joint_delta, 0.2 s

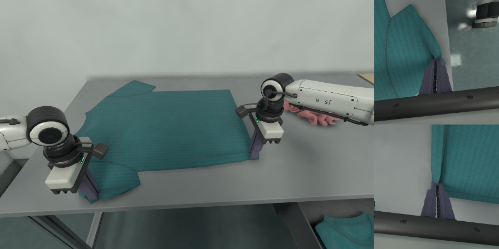R joints 88 33 -102 71 -88 77 -55, 562 -228 174, 0 0 -100, 100 5 0, 4. L joints 85 58 -99 112 82 -79 -32, 417 266 175, 0 0 -100, -100 -6 0, 3. Torso joints 335. Base. Head 0 41. Camera 154 0 667, 75 0 -66, 0 -100 0

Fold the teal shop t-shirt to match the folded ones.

R509517501532499506515499 L506508504517509488506499 B500500500
